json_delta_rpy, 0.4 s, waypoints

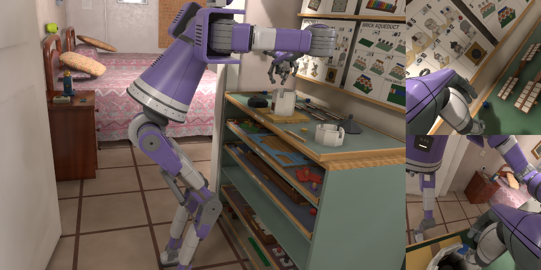R 417 25 970, -2 -1 -100, -64 77 0, 25, tips 14 26 125, 24 66 125, 6 67 125, -10 42 60. L 589 231 962, 30 6 -95, -89 38 -25, 42, tips 15 -19 125, 23 -77 126, 7 -75 125, -10 -40 66. Base. Camera -337 -1264 1235, 29 89 -35, 96 -29 5

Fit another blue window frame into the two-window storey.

{"right": {"position": {"x": 35.0, "y": -64.8, "z": 31.8}, "rotation": {"roll": 0.0, "pitch": -0.1, "yaw": -26.4}, "grip": 0.27, "thumb": {"thumb_x": 0.1, "thumb_y": -0.6, "thumb_z": 0.0}, "index": {"index_x": 0.0, "index_y": 0.3, "index_z": 0.0}, "middle": {"middle_x": 0.0, "middle_y": 0.3, "middle_z": 0.0}, "ring": {"ring_x": 0.0, "ring_y": -1.2, "ring_z": 6.0}}, "left": {"position": {"x": 65.1, "y": 43.6, "z": -53.3}, "rotation": {"roll": 0.8, "pitch": -3.3, "yaw": 11.2}, "grip": 0.29, "thumb": {"thumb_x": 0.0, "thumb_y": -5.8, "thumb_z": 0.1}, "index": {"index_x": 0.0, "index_y": 9.7, "index_z": 0.1}, "middle": {"middle_x": 0.0, "middle_y": 8.6, "middle_z": 0.1}, "ring": {"ring_x": 0.0, "ring_y": 0.0, "ring_z": 1.0}}}
